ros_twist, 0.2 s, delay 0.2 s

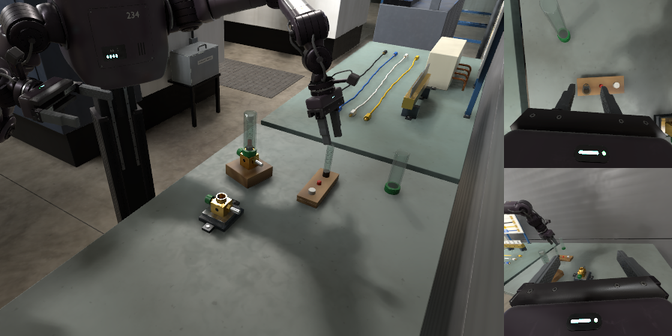R 438 -181 301, 74 66 -9, 66 -75 -5, 110. L 619 371 152, 35 10 -93, 26 -96 0, 48. Base. Camera 1200 -312 628, -67 49 -56, 57 82 2

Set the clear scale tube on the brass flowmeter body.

right_twist: {linear: {x: 0.000, y: 0.000, z: 0.000}, angular: {x: 0.00, y: 0.00, z: 0.00}}
right_gripper: {position: 0.110}
left_twist: {linear: {x: 0.004, y: 0.001, z: -0.097}, angular: {x: 0.00, y: 0.01, z: 0.00}}
left_gripper: {position: 0.038}
cmd_vel: {linear: {x: 0.000, y: 0.000}, angular: {z: 0.00}}
